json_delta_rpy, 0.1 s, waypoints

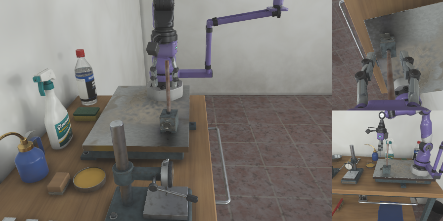R 318 33 254, 5 -3 -100, -15 -99 2, 42. Camera 1014 107 537, -88 -9 -47, -8 100 -4

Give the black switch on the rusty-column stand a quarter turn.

{"arm": {"position": {"x": 9.9, "y": -0.8, "z": -19.0}, "rotation": {"roll": 1.4, "pitch": 8.0, "yaw": 1.1}, "grip": 0.45}}
